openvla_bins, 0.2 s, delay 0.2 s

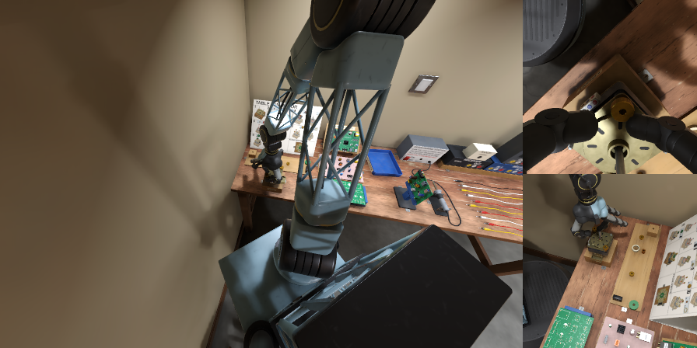R 44 7 895, 0 60 80, -55 -67 50, 23, tips 0 -22 158, 30 124 158, 0 24 161, -30 124 158. Base. Camera 834, 0 -60 -80

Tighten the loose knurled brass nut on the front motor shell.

118 126 130 128 128 128 26 128 128 128 128 128 128 128 129 129 128 128 128 128 128 128
